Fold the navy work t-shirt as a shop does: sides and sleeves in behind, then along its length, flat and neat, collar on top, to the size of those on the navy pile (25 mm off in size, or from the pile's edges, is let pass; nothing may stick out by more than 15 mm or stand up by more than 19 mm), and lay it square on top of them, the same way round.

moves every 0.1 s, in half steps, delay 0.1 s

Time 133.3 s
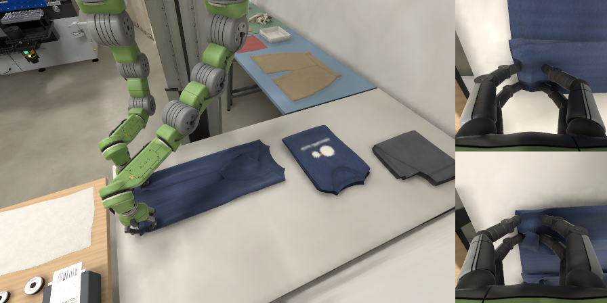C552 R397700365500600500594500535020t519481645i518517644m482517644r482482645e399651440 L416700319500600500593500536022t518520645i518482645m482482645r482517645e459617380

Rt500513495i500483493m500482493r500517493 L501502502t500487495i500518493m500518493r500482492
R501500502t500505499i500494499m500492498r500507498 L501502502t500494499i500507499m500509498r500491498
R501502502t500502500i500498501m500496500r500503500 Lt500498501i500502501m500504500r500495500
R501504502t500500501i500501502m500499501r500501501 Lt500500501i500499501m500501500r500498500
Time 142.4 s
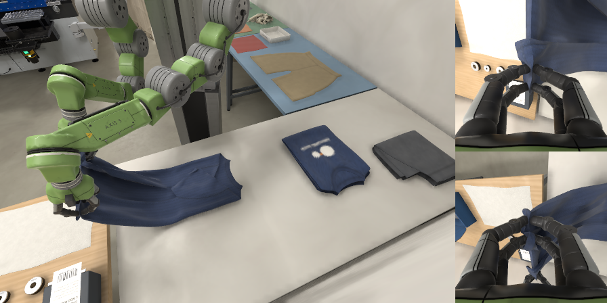C552 R374635357477593473590531529000t518490645i518506643m482507644r482490645e398620436 L393635310467595498587531537001t518509644i518492644m482490645r482508644e457580375

Le500480500
hold
L503496503
hold
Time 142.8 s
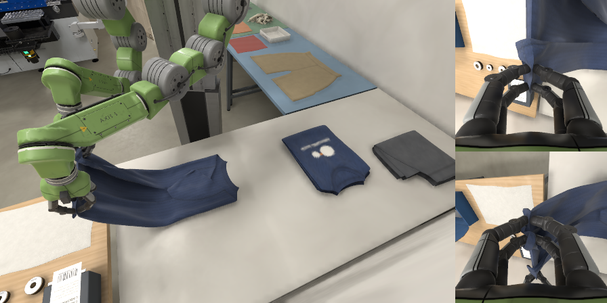C552 R374633357477593473590531529000t518490645i518506643m482507644r482490645e398618436 L393633310468595498588531537001t518509644i518492644m482490645r482508644e457578375

hold
hold
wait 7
B499503500
B495511500
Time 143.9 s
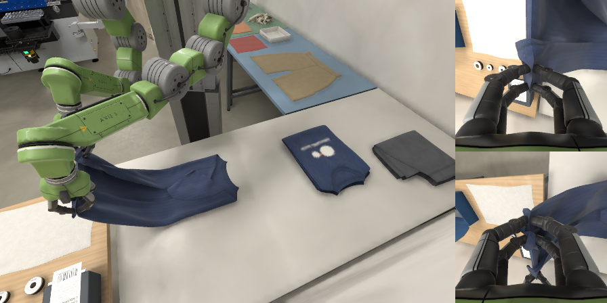C552 R374633357477593473590531529000t518490645i518506643m482507644r482490645e398618436 L393633310467595498587531537001t518509644i518492644m482490645r482508644e457578375

B489523500
B483535500
B479546501
R516492507 B475553501
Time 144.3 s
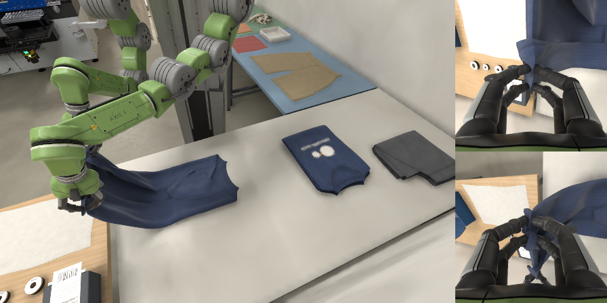C552 R384634360477594473591530529000t518490645i518506643m482507644r482490645e413618442 L403634314468595498588530537001t518509644i518492644m482490645r482508644e472578381

B473557501
B473558501
B474556501
B476550501
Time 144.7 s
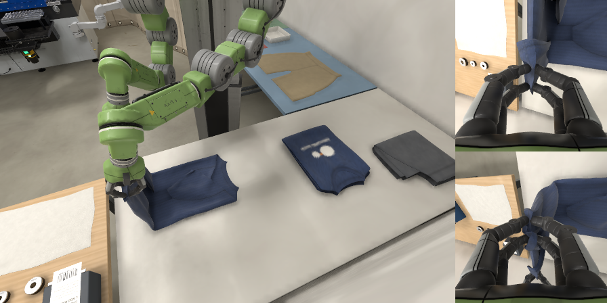C552 R412633370476593473590531530000t518490645i518506643m482507644r482490645e438618450 L430632324467594498587531538001t518509644i518492644m482490645r482508644e496578390

B480542500
B485533500
B490522500
hold
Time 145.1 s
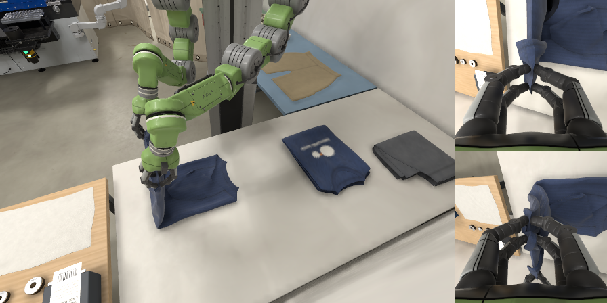C552 R429633376476593473590532530000t518490645i518506643m482507644r482490645e453618456 L448632330467594498587531538001t518509644i518492644m482490645r482508644e512578395

hold
hold
hold
hold
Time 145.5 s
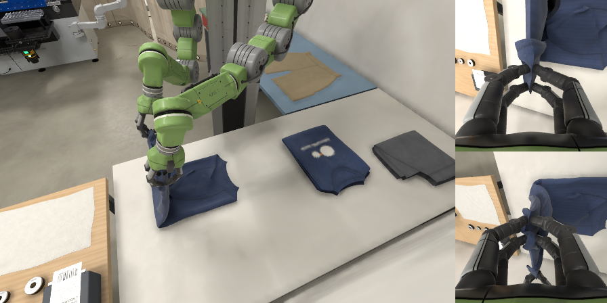C552 R428633376477594473590531530000t518490645i518506643m482507644r482490645e453618456 L447633330468595498587531538001t518509644i518492644m482490645r482508644e512578396

R509494507500500500500
hold
hold
hold
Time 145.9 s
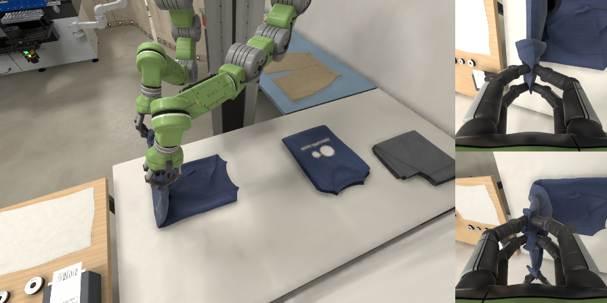C552 R429633377477594473590531530000t518490645i518506643m482507644r482490645e453618456 L448633330467594498587531538001t518509644i518492644m482490645r482508644e512578396

hold
hold
hold
hold
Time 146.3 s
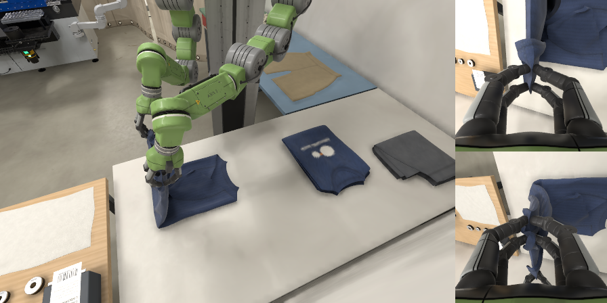C552 R429633376477594473591530530000t518490645i518506643m482507644r482490645e453618456 L448633330468595498587531538001t518509644i518492644m482490645r482508644e512578396

hold
hold
hold
hold
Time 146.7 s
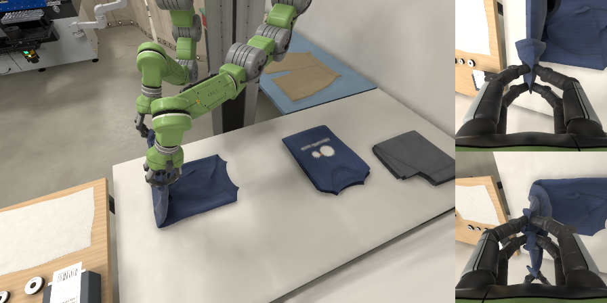C552 R429633377477594473590531530000t518490645i518506643m482507644r482490645e453618456 L448633330467595498587531538001t518509644i518492644m482490645r482508644e512578396

R503500503 L503500503
R510506505 L511506506
R518514508 L519514510501500502500
R524520512499500503500 L524520512
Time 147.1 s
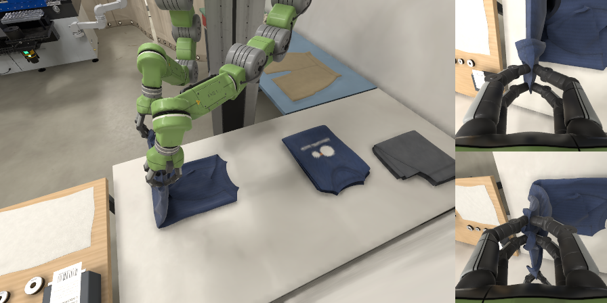C552 R430634377477594473590530530000t518490645i518506643m482507644r482490645e453619457 L449634331467595498587531538001t518509644i518492644m482490645r482508644e513580397

R527524513 L528524511499500503500
R528526513497500503500 L528526513500500504500
R531530514 L529530514
R533532513498502501500 L531532514501500504500
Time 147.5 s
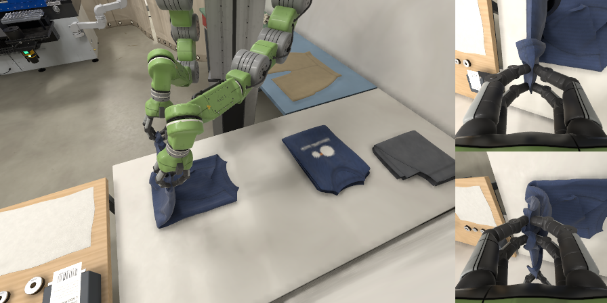C552 R435640379475593472590533529000t518490645i518506643m482507644r482490645e454623463 L454640333465594498587533538001t518509644i518492644m482490645r482508644e518586400

R534534515499502503500 L534534515
R534534517 L534536515501498504500
R536536516499500503500 L534536517
R538538515496500501500 L537538518500500504500
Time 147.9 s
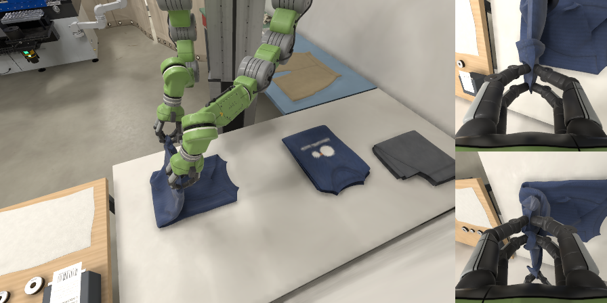C552 R442647382473592472590534528000t518490645i518506643m482507644r482490645e453625468 L460647336463593499586534539001t518509644i518492644m482490645r482508644e523593404

R539540517496500501500 L539540517500500504500
R539540517499500503500 L539540517501500504500
R539540517499500503500 L538540515501500504500
R539540517497500503500 L538542515501500504500
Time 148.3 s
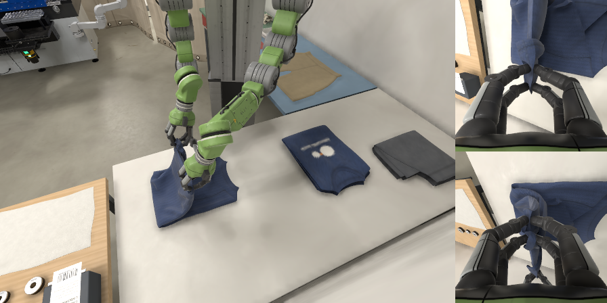C552 R449655384472591471589536527000t518490645i518506643m482507644r482490645e452627473 L467654338461592499585536539001t518509644i518492644m482490645r482508644e528599408

R539540517 L537542518500500504500
R539540517497500503500 L537540518500498506500
R539540517 L537540518
R538540515499502503500 L536538516501500504500
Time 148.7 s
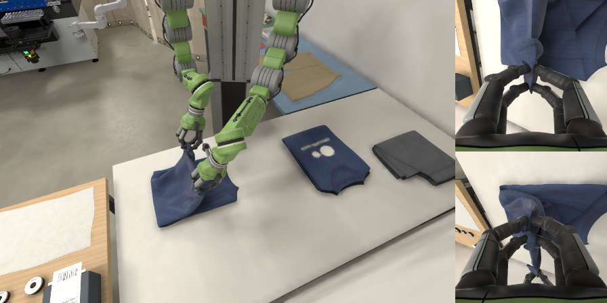C552 R458665388469590469588540526000t518490645i518506643m482507643r482490645e448628476 L476665342457590499583539540001t518509644i518492644m482490645r482507644e534606414

R536538516498502501500 L534538517500500504500
R534538515498500501500 L534538515500500504500
R534536515497500503500 L534538515501500504500
R532534516 L531534514501500504500
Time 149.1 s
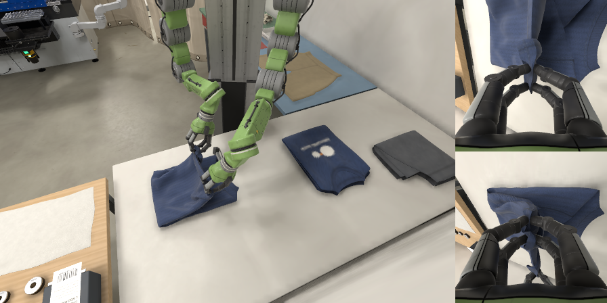C552 R465673390467589468588541525000t518490645i518506643m482507643r482490645e446629475 L483673345455589500582542540001t518509644i518492644m482490645r482507644e539610417

R531532514498500501500 L529532514500500504500
R528530513498500501500 L528532513500498504500
R527528513499500503500 L526530511m500535477
R524526512 L524526512501500502500
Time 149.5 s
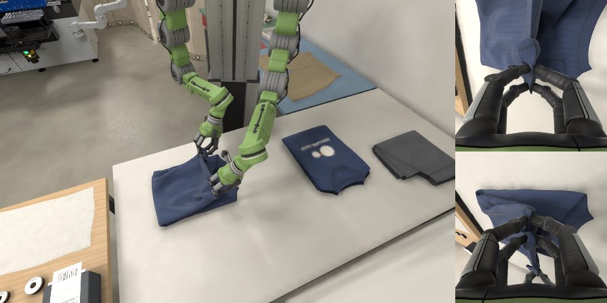C552 R472680393465588467587544524000t518490645i518506643m482507643r482490645e445630473 L489680347452588500580544541000t518509644i518492644m482490645r482507644e542614421

R523526510498500501500 L521524511501500502500
R521524509 L521522509500500504500
R518520508498500501500 L519522510
R516516509 L516518509
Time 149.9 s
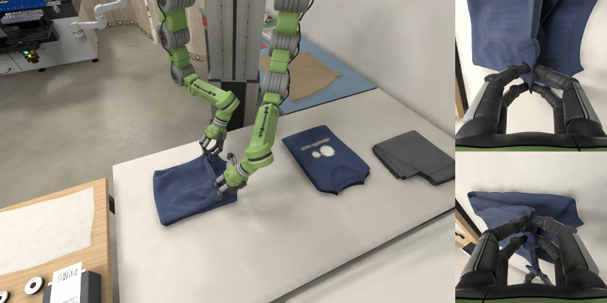C552 R476685395464587466586545523000t518490645i518506643m482507643r482490645e446631471 L493685349450587500579545541000t518509644i518492644m482490645r482507644e544616422

R514516509 L514514508501498502500
R508508505500500500500 L508508505
hold
hold
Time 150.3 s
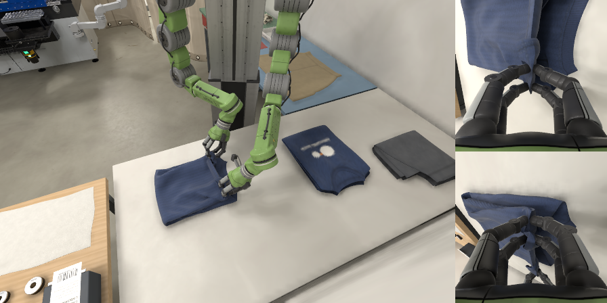C552 R479688396463587466586545523000t518490645i518506643m482507643r482490645e446631470 L496688350450586500579546541000t518509644i518492644m482490645r482507644e545616423

R501500502
hold
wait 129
R503502503499502503500 L503502503
R506504504 L506504504499500503500
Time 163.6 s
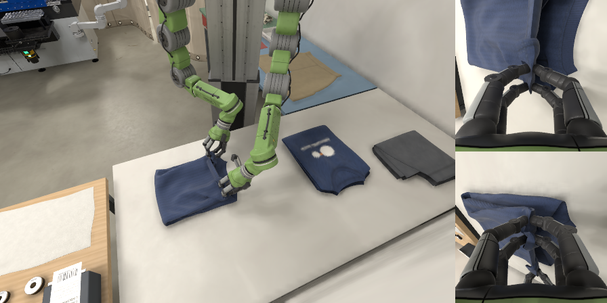C552 R479688396463586466586546523000t518490645i518506643m482507643r482490645e446631470 L496688350450586500579546541000t518509644i518492644m482490645r482507644e545616423

R508506505498500505500 L508506505
R508508505498500505500m500468479 L508508505498500505500
R511510506498502505500 L511508506
R511510506 L511510506498500505500
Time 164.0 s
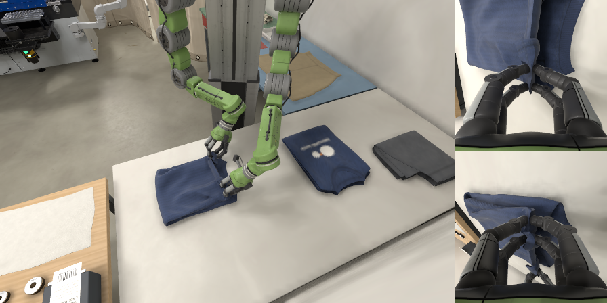C552 R480690396460585465585549522000t518490645i518506643m482507643r482490645e447631469 L497690351447585499577548541000t518509644i518492644m482490645r482507644e546617424

R511508506498500505500 L510508505
R508508505 L508508505497498503500
R508508505499500503500 L508508505497498503500
R507506506499502503500 L507506506
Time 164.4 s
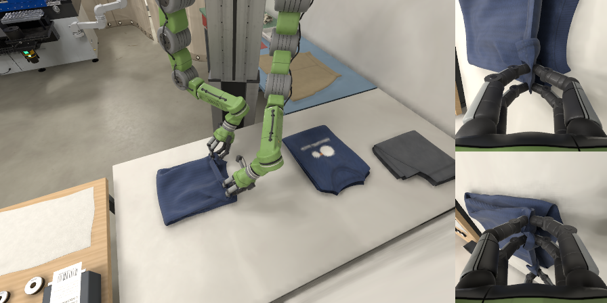C552 R482692397457583464583552521000t518490645i518506643m482507643r482490645e449632467 L499692352445583497576551541000t518509644i518492644m482490645r482507644e547619426

L503502503501500502500
R501500502
hold
hold
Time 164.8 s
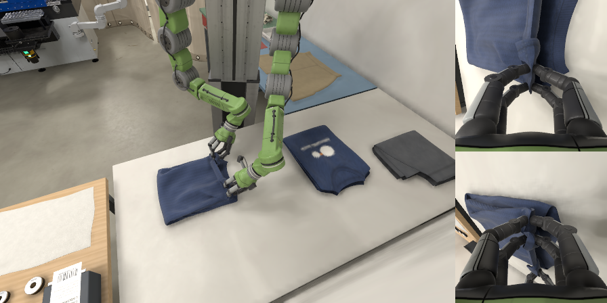C552 R483693397456583465583552520000t518490645i518506643m482507643r482490645e449632466 L500693352444583498575551541000t518509644i518492644m482490645r482507644e547619426

L501498502
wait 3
Rt500524487i500470481m500469481r500534478 Li500532479m500534478r500468479
R501498502t500516492i500480489m500479489r500524487 Lt500486493i500522488m500524487r500478488
Rt500502499i500499500m500498500r500505498 L501496502t500500499i500503499m500505498r500498499
R501496502t500494501i500510503m500510503r500494501 Lt500508502i500492502m500494501r500509502
R501496502t500493501i500513503m500512503r500493501 L501496502t500509503i500490502m500492502r500511503
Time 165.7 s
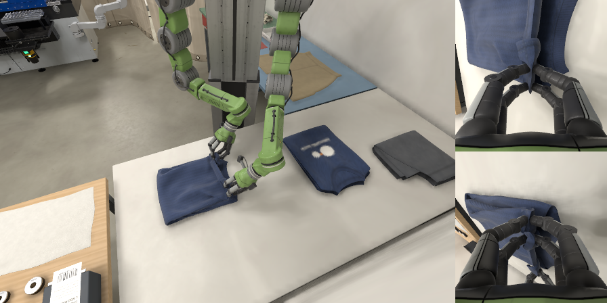C552 R483692397456583464583552520004t518488645i518508644m482508644r482489646e449632466 L500692352444583498575552541005t518511645i518491645m482489645r482510645e547619426

R501496502t500490502i500516503m500515503r500489501 L501496502t500511503i500487502m500489502r500513503
R501496502t500495501i500508501m500507501r500494501 L501494502t500505501i500493501m500493501r500507501
R501494502t500495500i500506500m500506500r500494500 Lt500505500i500494500m500494500r500506500
L499496503t500501500i500498500m500498500r500502500
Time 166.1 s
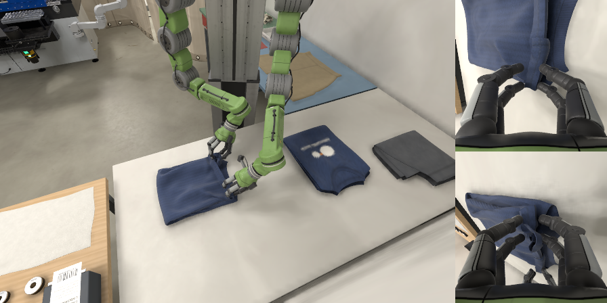C552 R483691397456583464583552520025t518480647i518521647m482521647r482480647e449632466 L500691352444583498575552541025t518521647i518480647m482480647r482521647e548619426

R501496504t500495500i500504500m500505500r500495500 L500494504t500505500i500495500m500495500r500505500
R501496504t500497500m500503500 Lt500502500i500497500m500497500r500502500
R501496502t500495500i500505500m500504500r500495500 L501496502t500505500i500494500m500495500r500505500
R498496501m500503500 L501496502t500502500i500498500m500498500r500502500
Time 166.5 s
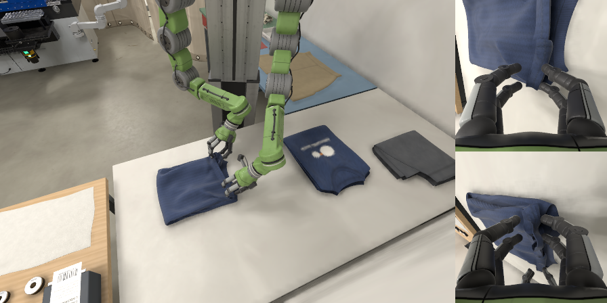C552 R483691398456583464583552520034t518475646i518525647m482525647r482475647e450632466 L500691352444583498575552541033t518525647i518475647m482475647r482524647e548619427

R498496501t500496500i500504500m500504500r500496500 L501496502t500504500i500496500m500496500r500505500
L501496502i500497500
R501498502 Lm500497500
hold
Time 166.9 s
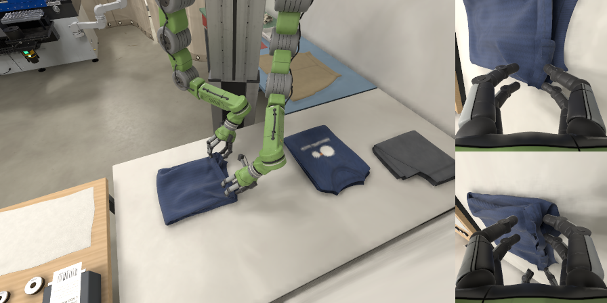C552 R483690398456583464583552520041t518471646i518528647m482529647r482471647e449631466 L501690352444583498575552541041t518528647i518471647m482472647r482529647e548619427

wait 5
L498500501
hold
hold
R498500501502498495500t500499500i500501500m500501500r500499500 L497498503500502496500
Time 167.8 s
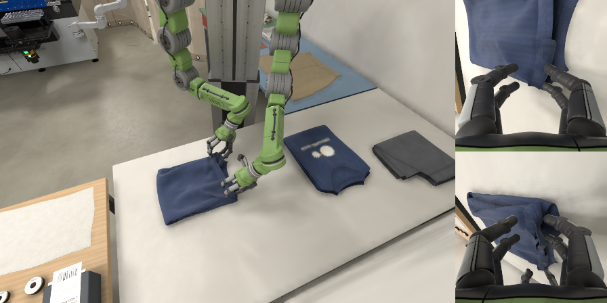C552 R483690398456583464583552520042t518471646i518529647m482529647r482471647e449631466 L500690352444583498575552541041t518528647i518471647m482471647r482529647e548619427

R495500498505498492500t500498500i500502500m500502500r500498500 L494500502501502491500t500502500i500498500m500498500r500501500
R492502497506498489500 L492500501501502487500r500502500
R492502497508498486500t500498500i500503500m500503500r500497500 L492502501502502484500r500501500
R492502497509498484500t500498500 L492502501504502481500t500503500i500498500m500498500r500502500
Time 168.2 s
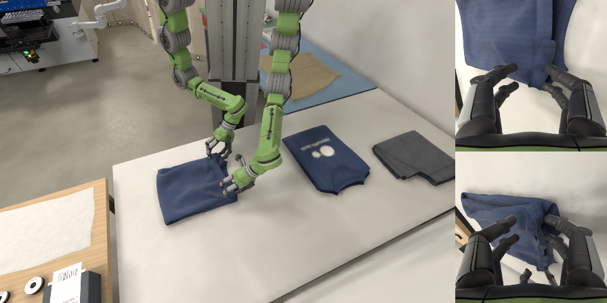C552 R482691397464587468586545524045t518469646i518530647m482531647r482469647e448631468 L499691352452588500580544540045t518530647i518469647m482469647r482531647e546617425

R494502496510496481500t500497500i500503500m500503500r500497500 L494502500505502479500t500502500
R494504496512496480500i500503500r500497500 L494502500504504477500t500503500i500497500m500497500r500503500
R494504496512496480500t500498500i500503500m500503500 L494502500504504477500i500498500m500498500
R495504498511496479500t500497500i500503500m500503500r500497500 L494504502506504476500t500504500i500496500m500496500r500504500
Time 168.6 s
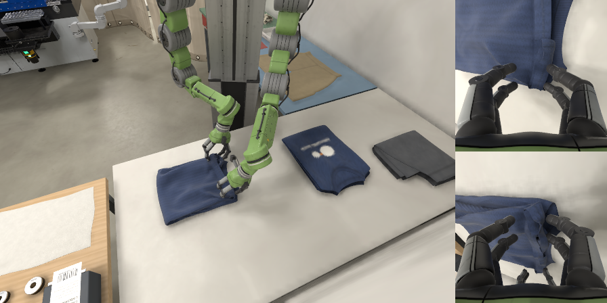C552 R481692396477594475591530529051t518466646i518534647m482534647r482466647e447631471 L498692352466594503587530539050t518533647i518467647m482467647r482533647e542615421

R497504499511496479500i500503500m500503500r500497500 L494504502506502476500t500501500i500498500m500498500r500502500
R497504499512496480500t500497500i500503500m500503500r500497500 L497502503504504477500t500504500i500496500m500496500r500504500
R497504499512496480500i500503500r500497500 L499502503504504477500t500502500i500498500m500498500r500502500
R498504501512496480500t500497500i500503500m500503500r500497500 L499504503504504477500t500504500i500496500m500496500r500504500
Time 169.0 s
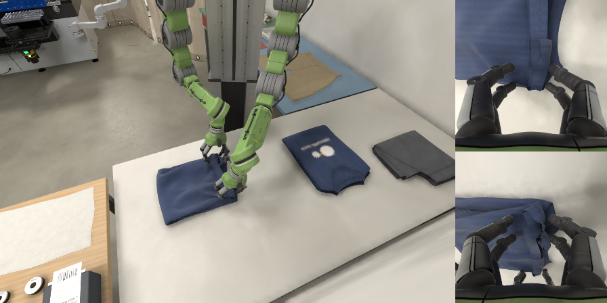C552 R481693395490598482593515533057t518464646i518536647m482536647r482464646e447631473 L498693352480598507591515538055t518536647i518464647m482465647r482535647e538613418

R500506500510496481500i500503500r500497500 L499506503505502479500t500502500i500498500m500498500r500502500
R501506502509498484500t500497500i500503500m500503500r500497500 L501504502504502481500t500503500i500496500m500496500r500504500
R501504502509498486500m500503500 L501504502504502483500i500498500
R503502503508498486500t500498500i500502500r500498500 L503502501503502486500t500502500i500497500m500497500r500503500
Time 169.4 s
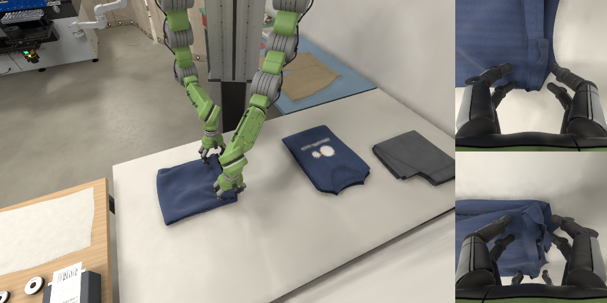C552 R482695396505599490593499536063t518460646i518540647m482540647r482460646e450631474 L498694352497599511593499537062t518539647i518461647m482461647r482539647e532609412

R505502502505498490500 L503502503502502489500
R509502507504498494500 L511502506502502493500
R516502509 L519500510
R521502511500500500500 L523500510
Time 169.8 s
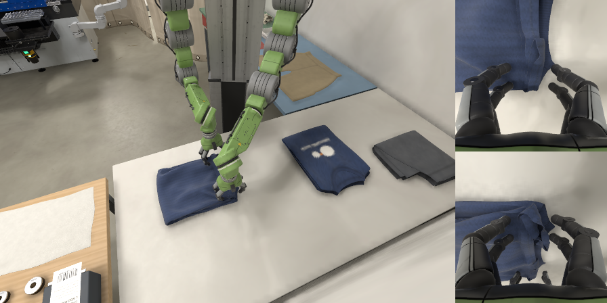C552 R484695396510599493593493537065t518459646i518541646m482541647r482459646e450631473 L500695353503599512593493535065t518540647i518459647m482459647r482541647e531609411

R523502510 L521500511
R521500511 L521502511
R521500509 L521502509
R521500509 L521500509
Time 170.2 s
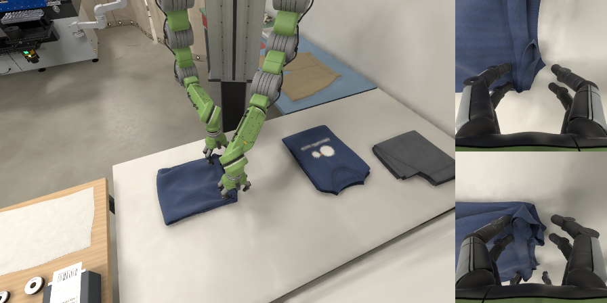C552 R488696398510599493593493537065t518459646i518541646m482541647r482459646e449631473 L505696355502599512593494535065t518540647i518459647m482459647r482541647e534610414

R521502509 L521500509
R521502511 L521502511
R521502511 L523502510
R521502509 L523504510499500498500
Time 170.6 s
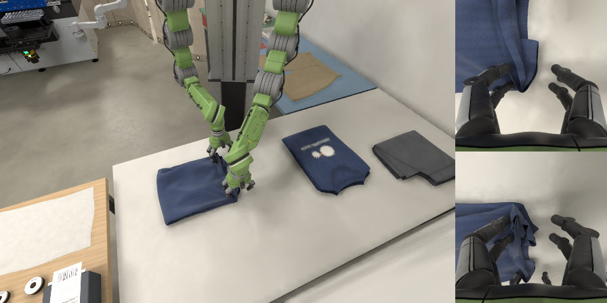C552 R492696400510599493593493537065t518459646i518541646m482541647r482459646e449631472 L509696356502599512593494535065t518540647i518459647m482458647r482541647e536612417

R523502508 L521502509
R523502508 L521502509
R521502509 L521504511
R519502510 L521502511
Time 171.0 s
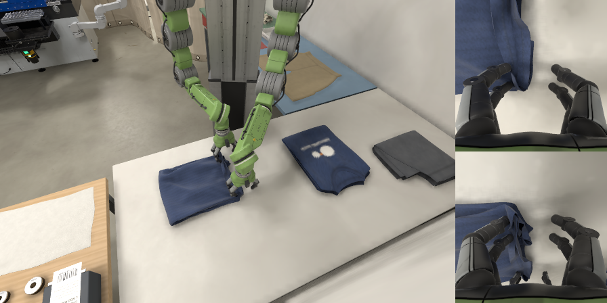C552 R497697401510599493593493537065t518459646i518541646m482541647r482459646e449631471 L514697358503599512593493535065t518540647i518459647m482458647r482541647e539613420

R521502511 L521502511m500501500
R521500511 L521500509
R521500511 L521500509
R521500509 L521498509m500502500
